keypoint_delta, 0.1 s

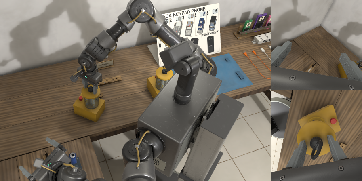R -136 1214 1005, 0 100 1, -83 0 56, 48. L -262 992 528, -67 40 63, 60 -21 77, 110. Base. Camera 1405, 5 77 64, 100 -7 0

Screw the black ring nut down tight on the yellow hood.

R501500500474500518524500484 L500500500 B500500500
